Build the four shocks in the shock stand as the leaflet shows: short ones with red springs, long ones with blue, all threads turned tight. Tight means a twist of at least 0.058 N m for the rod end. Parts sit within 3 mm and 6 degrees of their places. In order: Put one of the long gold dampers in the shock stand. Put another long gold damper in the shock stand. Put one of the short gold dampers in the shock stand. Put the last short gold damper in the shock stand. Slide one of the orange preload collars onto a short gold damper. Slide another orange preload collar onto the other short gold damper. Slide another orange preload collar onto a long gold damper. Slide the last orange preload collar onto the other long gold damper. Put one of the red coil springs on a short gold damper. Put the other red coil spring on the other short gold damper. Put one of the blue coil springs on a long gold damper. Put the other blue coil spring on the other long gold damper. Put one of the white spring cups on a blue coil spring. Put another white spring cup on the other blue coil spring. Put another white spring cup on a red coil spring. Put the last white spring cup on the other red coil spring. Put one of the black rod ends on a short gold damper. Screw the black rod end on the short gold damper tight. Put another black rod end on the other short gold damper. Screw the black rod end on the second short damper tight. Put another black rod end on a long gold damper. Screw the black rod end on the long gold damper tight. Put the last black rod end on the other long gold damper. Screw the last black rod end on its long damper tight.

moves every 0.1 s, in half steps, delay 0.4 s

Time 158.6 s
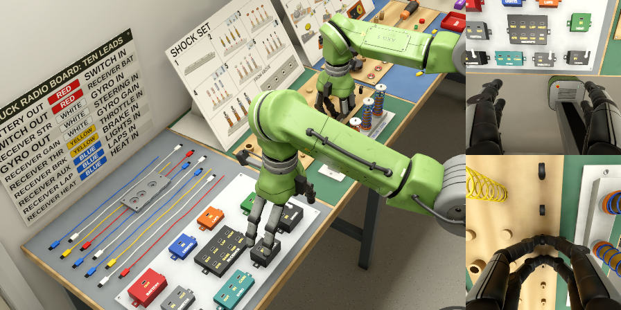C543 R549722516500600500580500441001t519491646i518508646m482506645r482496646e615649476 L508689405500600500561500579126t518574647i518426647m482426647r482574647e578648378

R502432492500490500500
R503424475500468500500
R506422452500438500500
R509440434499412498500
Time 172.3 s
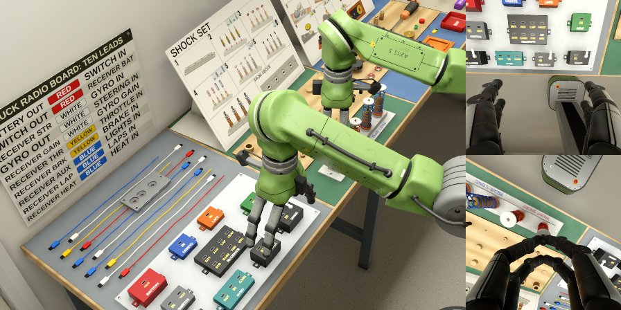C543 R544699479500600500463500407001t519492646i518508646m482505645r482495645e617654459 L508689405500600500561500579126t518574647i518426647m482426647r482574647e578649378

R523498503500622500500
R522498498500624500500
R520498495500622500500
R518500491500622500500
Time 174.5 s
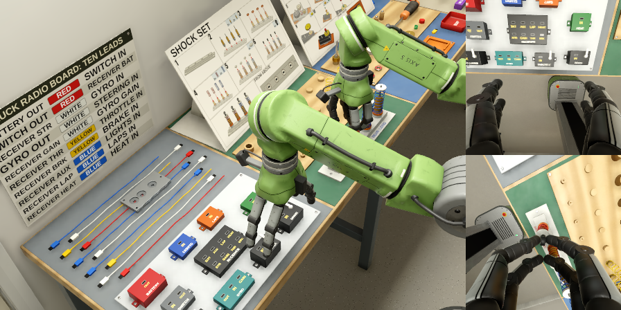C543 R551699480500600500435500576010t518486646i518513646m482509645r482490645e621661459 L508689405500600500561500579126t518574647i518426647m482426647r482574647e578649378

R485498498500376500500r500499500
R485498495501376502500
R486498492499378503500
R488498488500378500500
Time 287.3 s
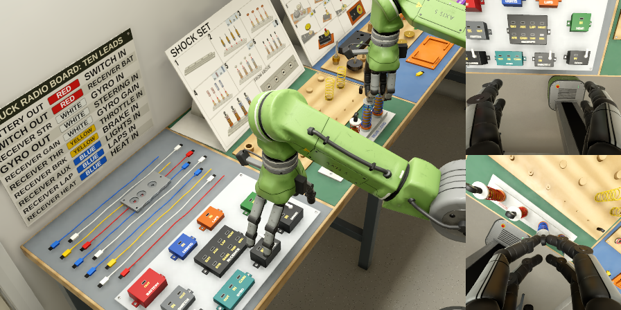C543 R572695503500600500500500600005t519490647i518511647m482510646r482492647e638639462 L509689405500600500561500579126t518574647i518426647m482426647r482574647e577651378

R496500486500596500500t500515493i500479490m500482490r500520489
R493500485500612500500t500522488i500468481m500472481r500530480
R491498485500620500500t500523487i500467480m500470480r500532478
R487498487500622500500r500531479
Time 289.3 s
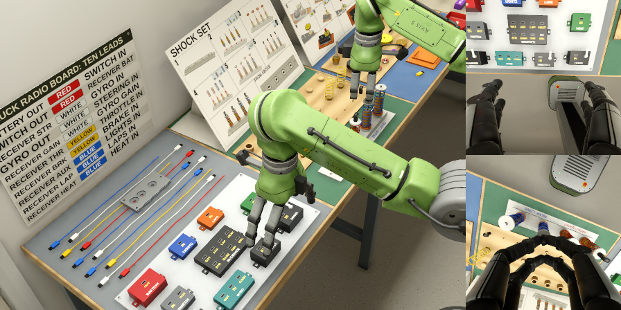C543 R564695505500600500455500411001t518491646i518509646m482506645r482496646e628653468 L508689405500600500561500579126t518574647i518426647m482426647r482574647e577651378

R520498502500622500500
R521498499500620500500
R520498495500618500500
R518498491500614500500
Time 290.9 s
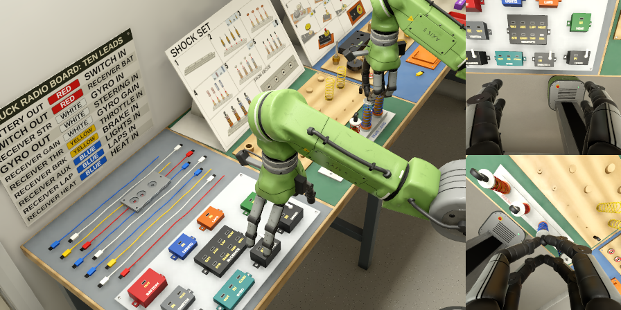C543 R572695504500600500484500599002t516491646i518509646m482506645r482496646e633660465 L508689405500600500561500579126t518574647i518426647m482426647r482574647e577651378

Rt501506497i499491496m500492496r500509496
R503498498500504500500t499500500i500501500m500501500r500499500
Rt500499500i500501500m500501500r500499500
Rt501498500i500501500m500501500r500498500
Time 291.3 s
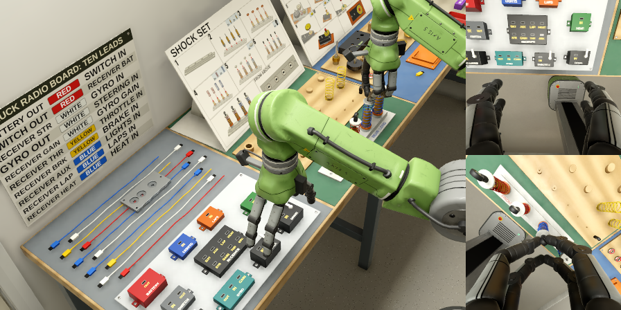C543 R572695504500600500484500599003t516491646i518509646m482506645r482496646e633660465 L508689405500600500561500579126t518574647i518426647m482426647r482574647e577651378

Rt501498499i500501499m500501499r500498499
R503496501t501495500i500504500m500506500r500493500
R503480501t502492499i500508499m500509500r500489500
R502464499t502493500i500507500m500509501
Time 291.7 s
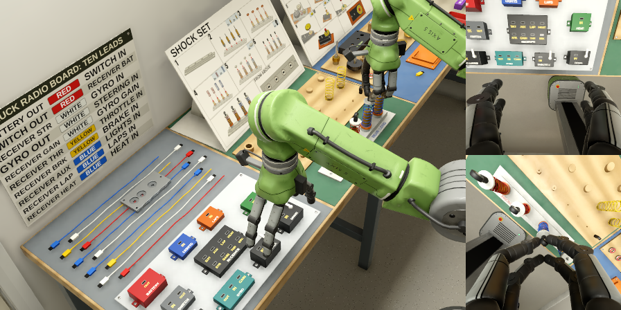C543 R572695504500600500486500599008t515488647i518512647m482508646r482493646e633660465 L508689405500600500561500579126t518574647i518426647m482426647r482574647e577651378

R502470499t502498500i500503500
hold
hold
Rr500499500
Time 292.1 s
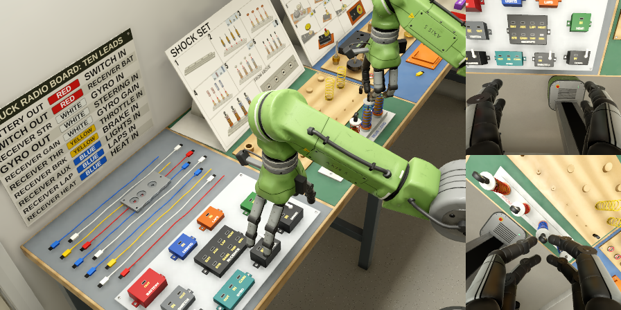C543 R572691504500600500486500599022t517481646i518518646m482515646r482485646e633657465 L508689405500600500561500579126t518574647i518426647m482426647r482574647e577651378

hold
hold
R503480505500484500500
R503466517500464500500
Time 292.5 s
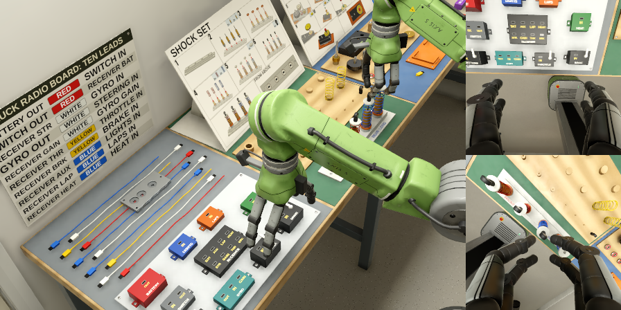C543 R572690504500600500486500599021t519481646i518519646m482518646r482482646e633655466 L509689405500600500561500579126t518574647i518426647m482426647r482574647e577651378

R504480533500432500500
R500506547500406500500
R496522551498390501500
R493524551500388500500
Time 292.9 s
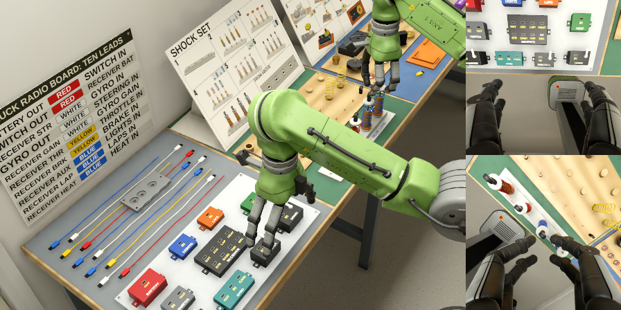C543 R572687506500600500474500597021t519481646i518519646m482518646r482482646e633652466 L508689405500600500561500579126t518574647i518426647m482426647r482574647e577651378

R491524547501388502500
R492524545501388502500
R492524540501386502500
R491524536501388502500
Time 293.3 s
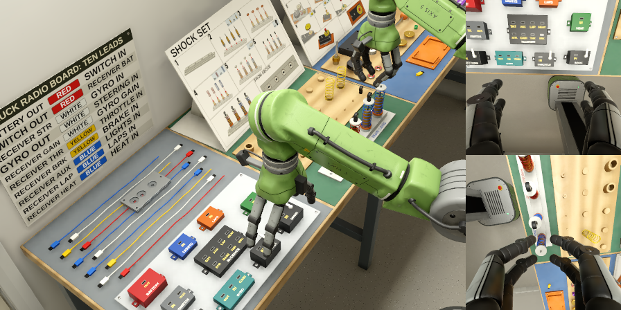C543 R571690515501600500417501556021t519481646i518519646m482518646r482481646e630650471 L508689405500600500561500579126t518574647i518426647m482426647r482574647e577651378

R490522534501388502500
R491524531501388502500
R493524527501388502500
R497524525501388502500
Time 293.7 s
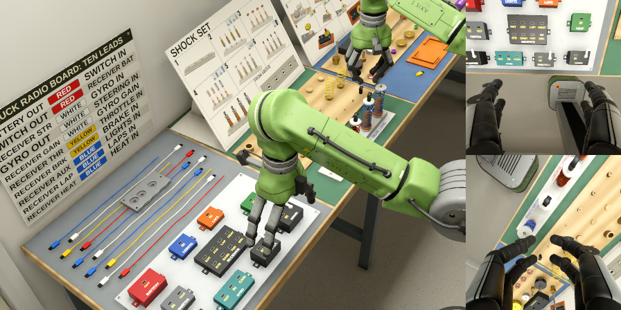C543 R569695524500600499402500479021t519481646i518519646m482518646r482481646e627647476 L509689405500600500561500579126t518574647i518426647m482426647r482574647e577651378

R499522522501388502500
R502522522503388501500
R505524520503388501500
R508524521501386502500
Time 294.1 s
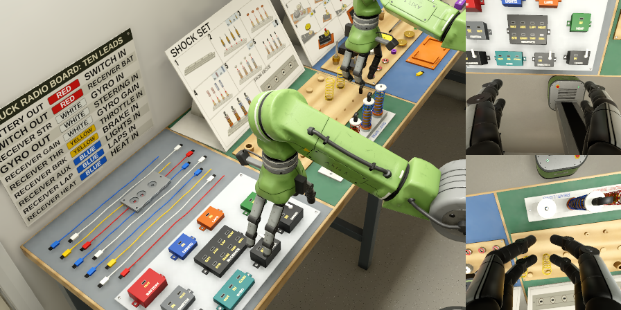C543 R567701530500600499446499416021t519481646i518519646m482518646r482481646e625645480 L508689405500600500561500579126t518574647i518426647m482426647r482574647e577651378

R512524521501386502500
R516524523501388502500
R517524525501388502500
R518524526502392499500
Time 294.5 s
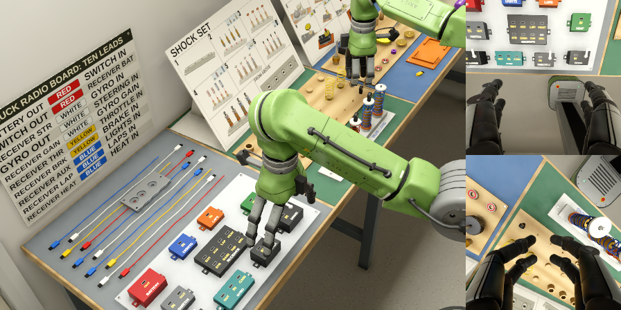C543 R567706535500600500523500403021t519481646i518519646m482518646r482481646e624643483 L509689405500600500561500579126t518574647i518426647m482426647r482574647e577651378

R517528520502412499500
R514528515501438502500
R510520508501466502500
hold
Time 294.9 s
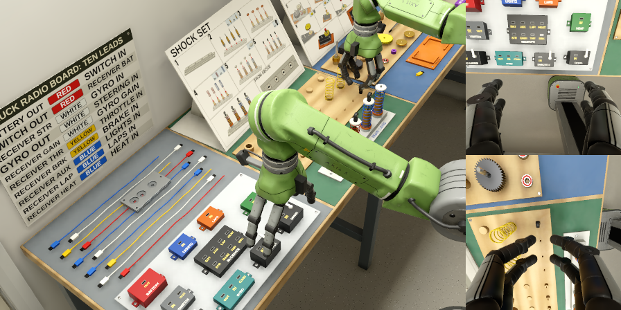C543 R570711540500600500585500448021t519481646i518519646m482518646r482481646e625641486 L509689405500600500561500579126t518574647i518426647m482426647r482574647e577651378

hold
R501498497
R501500497
R501512497500504500500
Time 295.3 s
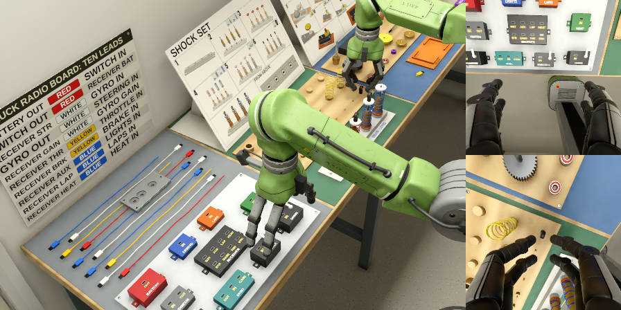C543 R572715543500600500597500476021t519481646i518519646m482518646r482481646e625642487 L509689405500600500561500579126t518574647i518426647m482426647r482574647e577651378

R501524497500506500500
R501530497
R499526498500502500500
hold
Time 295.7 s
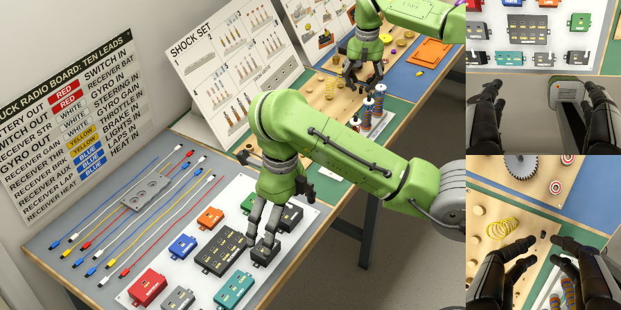C543 R572716543500600500597500474021t519481646i518519646m482518646r482481646e625642487 L509689405500600500561500579126t518574647i518426647m482426647r482574647e577651378

R502504499
hold
hold
Rt500502500i500498500m500498500r500502500
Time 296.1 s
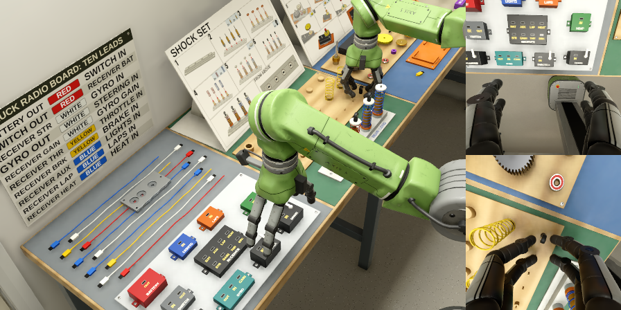C543 R571722542500600500596500472021t519481646i518519646m482518646r482481646e624643488 L508689405500600500561500579126t518574647i518426647m482426647r482574647e577651378

Rt500504500i500496500m500496500r500504500
Ri500496500m500496500
Rt500504500i500495500m500496500r500504500
Rt500504500i500495500m500496500r500504500
Rt500504500i500495500m500496500r500504500
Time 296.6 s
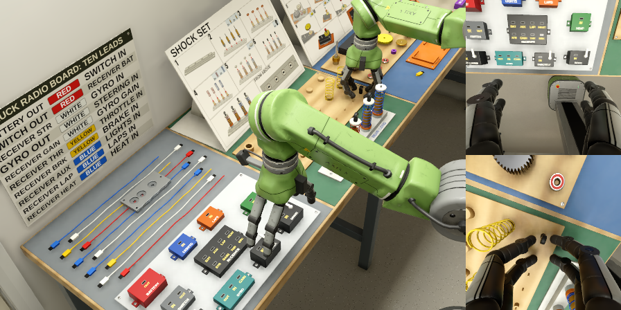C543 R571722542500600500596500472019t519482646i518518646m482517646r482482646e624643488 L509689405500600500561500579126t518574647i518426647m482426647r482574647e577651378

Rt500504500i500495500m500496500r500504500
Rt500504500i500495500m500496500r500504500
Rt500499500i500499500m500496500r500504500
Rm500495500r500504500
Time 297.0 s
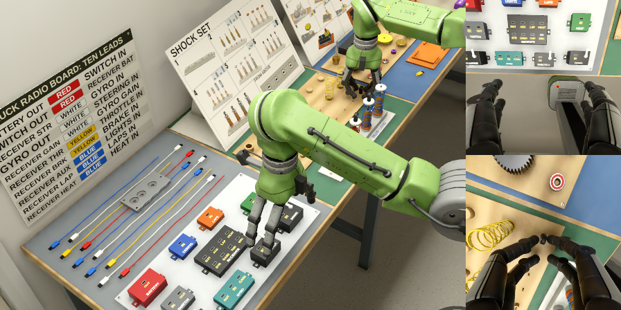C543 R571722542500600500596500472009t519488646i518512646m482512646r482487646e624643488 L509689405500600500561500579126t518574647i518426647m482426647r482574647e577651378

Ri500500499m500495500r500504500
Rt500504499i500493497m500496498r500504498
Rt500513495i500481492m500485492r500516492
Rt500520490i500471484m500474483r500526484
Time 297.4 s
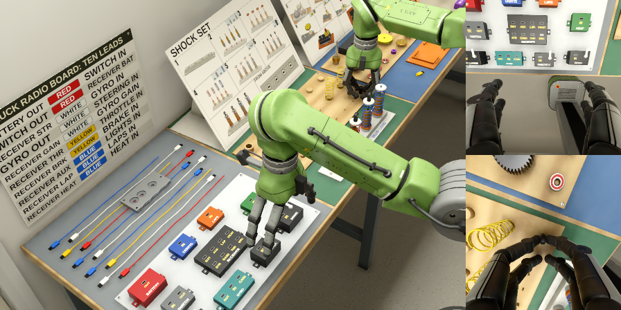C543 R571722542500600500596500472005t519489647i518510647m482508646r482491646e624643488 L509689405500600500561500579126t518574647i518426647m482426647r482574647e577651378

R502496499t500521488i500469481m500472481r500529481
R502490499t500521488m500472482
R502482499r500528482
R502472499
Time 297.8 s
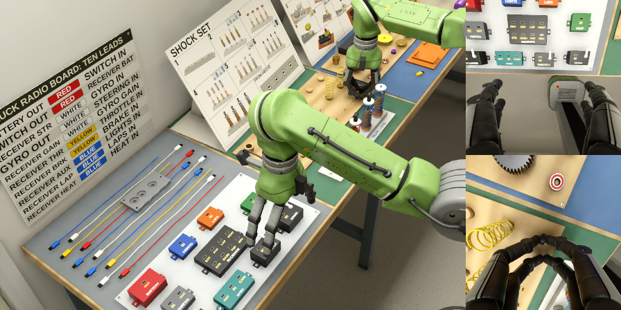C543 R571722542500600500596500472002t519490646i518508646m482505646r482494646e624643488 L509689405500600500561500579126t518574647i518426647m482426647r482574647e577651378

R503462498
R505442492500494500500
R506424487500482500500
R515416470500454500500
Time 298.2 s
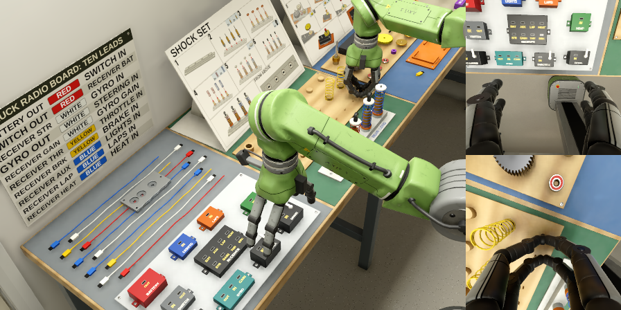C543 R571720543500600500596500472001t519491646i518508646m482504645r482495645e624643487 L509689405500600500561500579126t518574647i518426647m482426647r482574647e577651378

R522420452500424500500
R526440439499402498500
R528462438499392498500
R527476441498388497500
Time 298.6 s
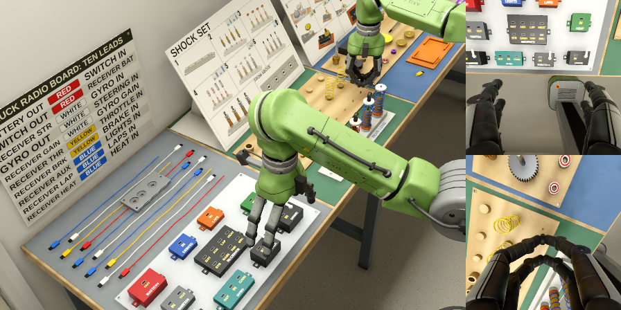C543 R572707541499600500598501481001t519491646i518508646m482504645r482495645e627640484 L508689405500600500561500579126t518574647i518426647m482426647r482574647e577651378

R525478445499388498500
R523478446499388498500
R520478448499390498500e524496467
R515480456499406498500e516504476
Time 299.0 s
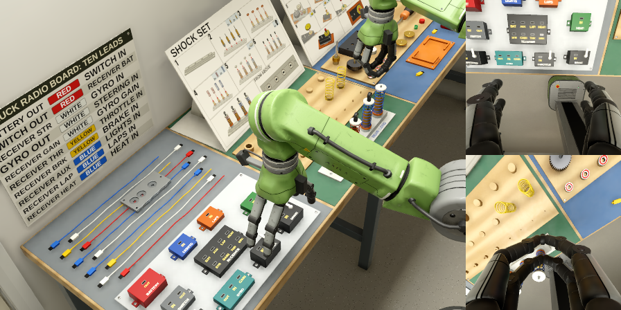C543 R577696529499600501588501547001t519491646i518508646m482504645r482495645e634637474 L509689405500600500561500579126t518574647i518426647m482426647r482574647e577651378

R513486467499428498500e511496484
R507492481499460498500e506486491
R503498493499484498500e499488498
hold
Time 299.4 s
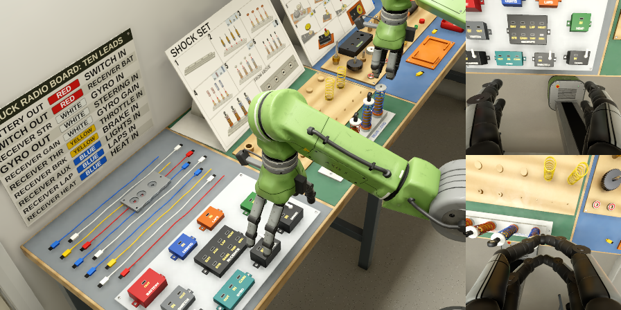C543 R581691519499600501531500595001t519491646i518508646m482504645r482495645e640636467 L509689405500600500561500579126t518574647i518426647m482426647r482574647e577652378

R502500499
hold
R504508500
R503518501
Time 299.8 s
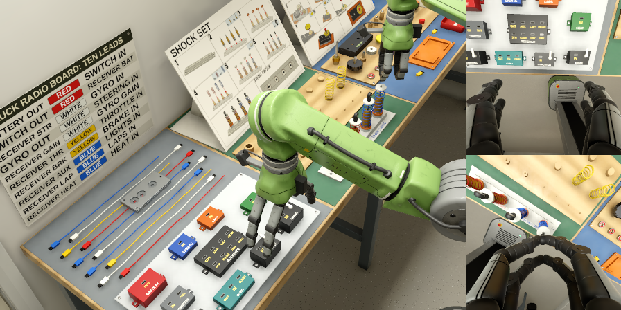C543 R582690516500600500506500600001t519491646i518508646m482504645r482495645e641634466 L509689405500600500561500579126t518574647i518426647m482426647r482574647e577651378

R503518501e498520504
R503512501
hold
R502502499
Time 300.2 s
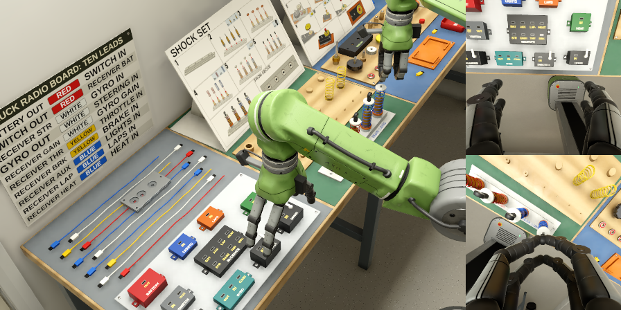C543 R583691516500600500506500600001t519491646i518508646m482504645r482495645e641635466 L509689405500600500561500579126t518574647i518426647m482426647r482574647e577651378

hold
hold
R502500499
R502502499
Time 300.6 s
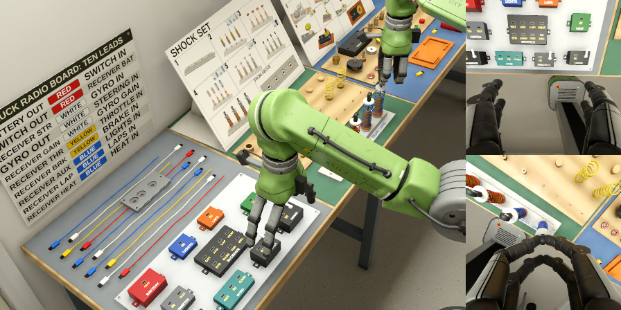C543 R583694517500600500506500600001t519491646i518508646m482504645r482495645e641638466 L508689405500600500561500579126t518574647i518426647m482426647r482574647e577652378

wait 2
R500500493500536500500e497518499
R499500487500574500500
R497500483500602500500
R494500483500616500500
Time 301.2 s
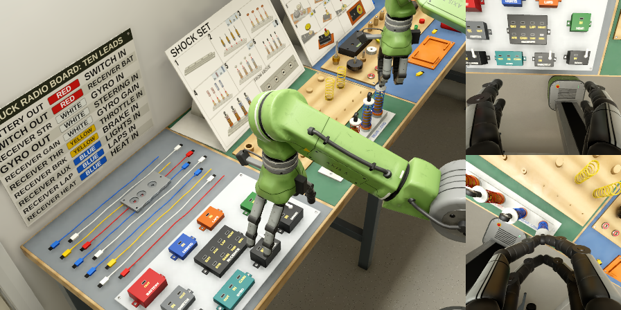C543 R583694516500600500506500600001t519491645i518508646m482504645r482495645e641638466 L509689405500600500561500579126t518574647i518426647m482426647r482574647e577652378

R489500486500624500500
R486500488498626501500
R484500493498626501500
R484500496500624500500
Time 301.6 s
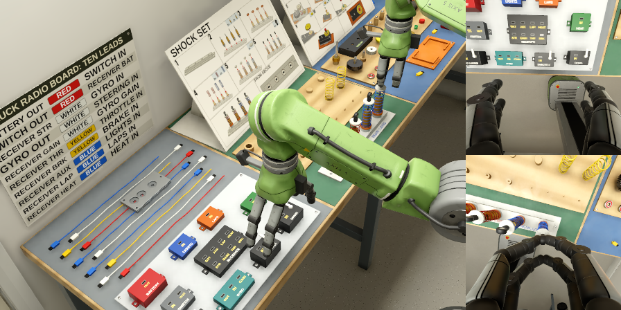C543 R582694514500600500556500583001t519491645i518508646m482504645r482495645e641643465 L509689405500600500561500579126t518574647i518426647m482426647r482574647e577652378

R484500500500624500500
R483500503500626500500
R485500509500626500500
R487500513500624500500
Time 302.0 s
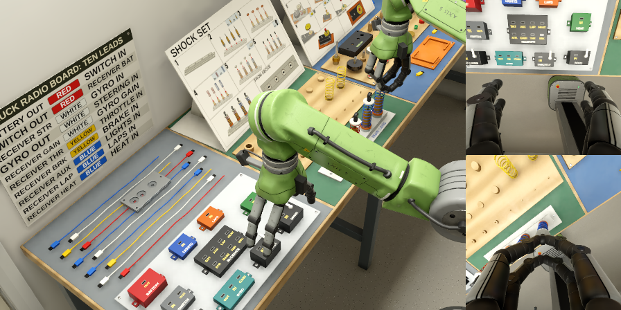C543 R579694512500600500600500509001t518491645i518508646m482504645r482495645e638647466 L508689405500600500561500579126t518574647i518426647m482426647r482574647e577652378

R492500514498624501500
R496500516498624501500
R500500519500624500500
R501500518500624500500
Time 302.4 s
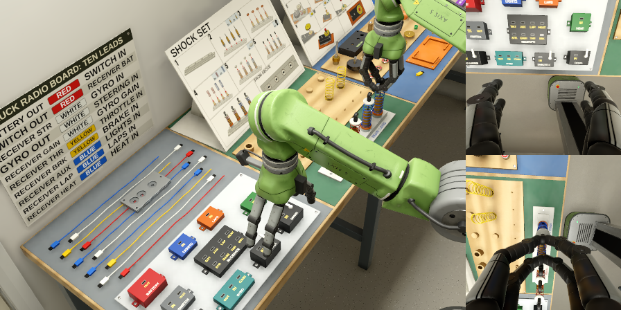C543 R575694513500600500570500429001t518491645i518508646m482504645r482495645e634650468 L508689405500600500561500579126t518574647i518426647m482426647r482574647e577652378

R506500517500624500500
R512500516500624500500e499510510
R516500514500626500500e504506507
R518500510500624500500e507504503
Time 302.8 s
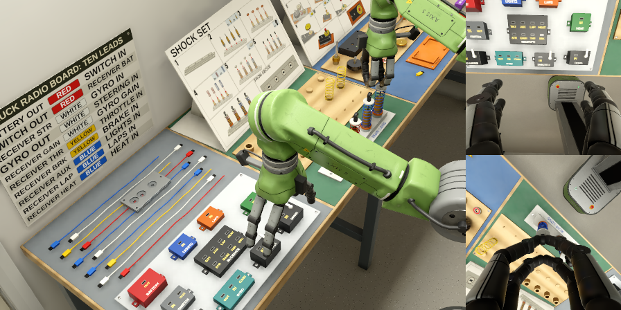C543 R574694517500600500489500401001t518491645i518508646m482504645r482495645e632653472 L508689405500600500561500579126t518574647i518426647m482426647r482574647e577652378

R520500506500624500500e509502499
R521500504500626500500e511502498
R521500499500626500500e511504495
R520500495500624500500e510504494
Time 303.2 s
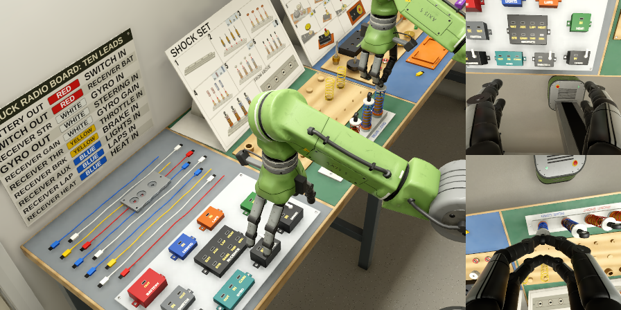C543 R575694520500600500417500445001t518491645i518508646m482504645r482495645e632655473 L508689405500600500561500579126t518574647i518426647m482426647r482574647e577652378

R520500490500624500500e514498489 Le498502501
R518500487500624500500e512500488
R514500484500624500500e508510490
R510500482500622500500e505516492
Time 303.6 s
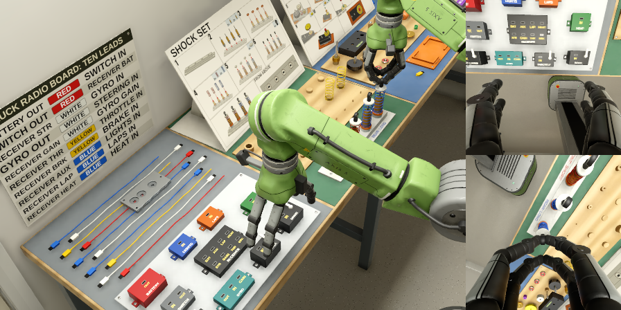C543 R579694521500600500405500530001t518491645i518508646m482504645r482495645e635656472 L509689405500600500561500579126t518574647i518426647m482426647r482574647e577651378

R506500482500610500500
R504500484499590498500
R501500490499554498500
hold
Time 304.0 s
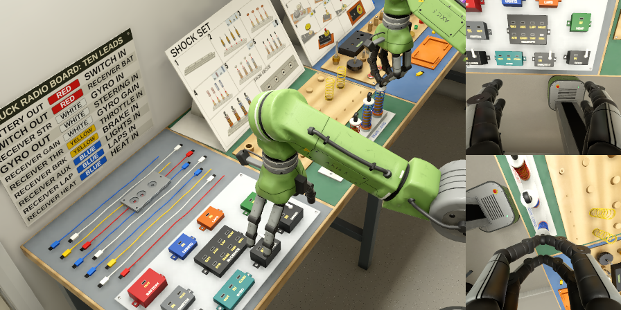C543 R582694518499600500462500592001t518491645i518508646m482504645r482495645e637657470 L509689405500600500561500579126t518574647i518426647m482426647r482574647e577652378

R502500499
R503500501500500500500
hold
hold
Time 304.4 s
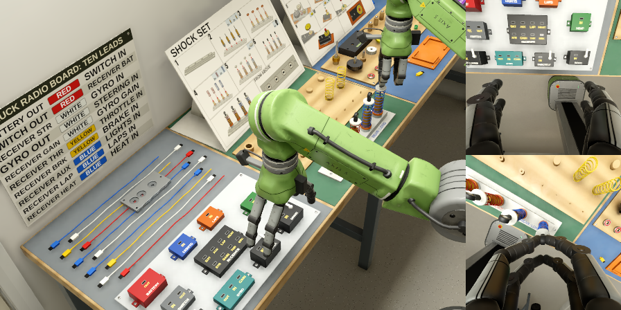C543 R582694516500600500514500599001t518491645i518508646m482504645r482495645e637659469 L509689405500600500561500579126t518574647i518426647m482426647r482574647e577652378

Rt500515493i500476487m500478488r500522488
Rt500505498i500491497m500492497r500508497
Rt500499500i500501500m500501500r500499500
R502500499500494500500t500499500i500501500
R502500503500464500500t500499499i500502499m500501499r500499499
R501500509500430500500t500498499i500502499m500502499r500498499
R499500514500402500500t500494500i500506500m500507500r500493500
R498498515500386500500t500491501i500509501m500510501r500491501
